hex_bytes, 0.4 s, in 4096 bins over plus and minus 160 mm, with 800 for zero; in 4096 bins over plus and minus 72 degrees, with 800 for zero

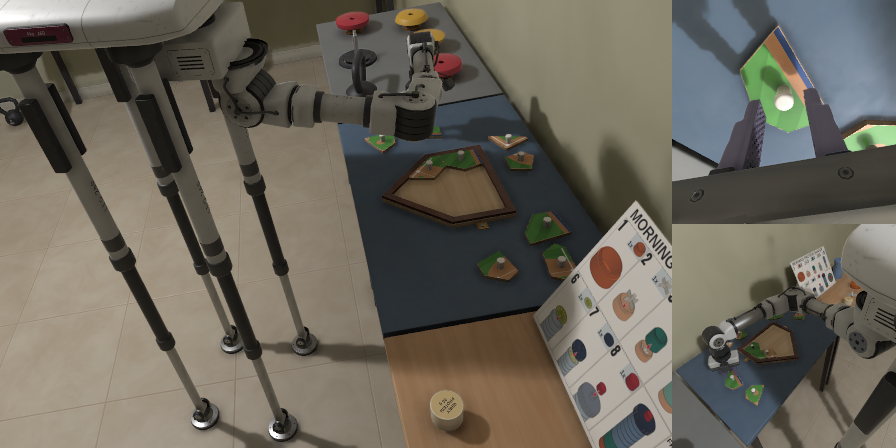R 128 883 1434, 0 100 0, -49 0 -87, 34. Base. Camera 929, -9 65 75, 99 14 0

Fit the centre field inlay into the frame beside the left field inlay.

8008008CD800800800F8A800800800
